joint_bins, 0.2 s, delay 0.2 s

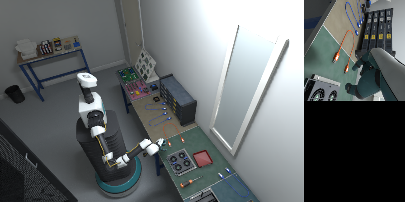R joints 8 54 110 82 -62 -83, 505 -353 143, 64 -6 -77, 10 99 1, 21, tips 15 22 124, 15 71 126, 6 44 74, -10 41 66, -21 39 60. Torso joints 403. Base. Camera 278 -1208 1564, 12 70 -70, 97 -24 -6

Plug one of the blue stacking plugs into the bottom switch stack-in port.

128 129 127 130 129 127 55 128 128 128 128 128 128 128 128 128 128 128 128 128 128 128 128 135 175 144
